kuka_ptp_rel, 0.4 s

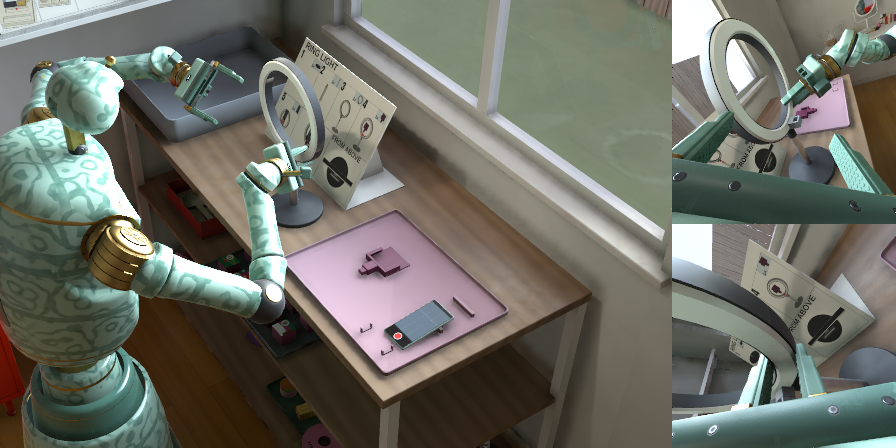R joints 64 20 -57 108 28 -66 -57, 631 17 1009, 84 48 -27, 5 -56 -83, 25. L joints 67 76 -53 109 -38 45 -122, 530 233 1084, 40 -91 -13, -74 -23 -63, 110. Torso joints 250. Base. Camera -227 -1600 2328, 39 66 -64, 86 -51 0

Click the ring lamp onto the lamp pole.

R: PTP_REL {A1 -0.17, A2 -0.07, A3 -0.32, A4 -0.40, A5 -0.19, A6 0.04, A7 -0.17}
R: GRIP(52.3)
L: PTP_REL {A1 -0.05, A2 -0.08, A3 -0.03, A4 -0.10, A5 -0.01, A6 0.03, A7 -0.07}
